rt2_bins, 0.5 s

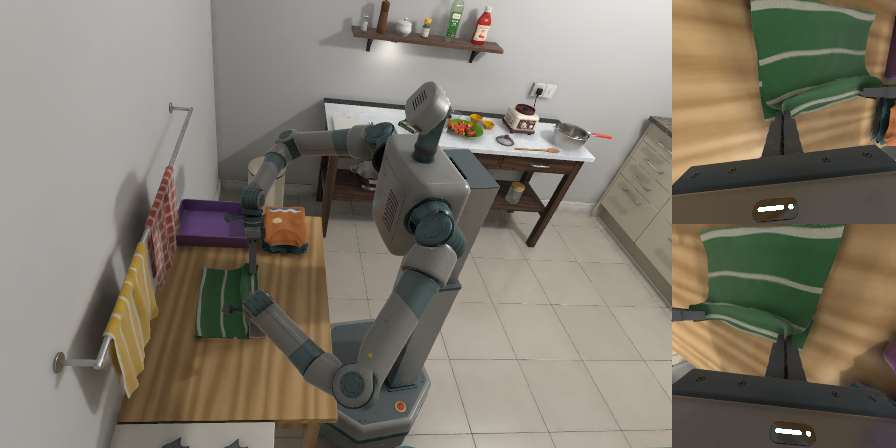R 520 -129 42, 3 43 -90, -5 -90 -43, 2. L 534 113 41, -2 -43 -90, -5 -90 43, 2. Base. Camera 639 980 1238, -26 -72 -65, -96 23 13

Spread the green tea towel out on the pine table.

0 140 126 171 134 123 124 252 142 126 171 121 123 125 252 128 128 128
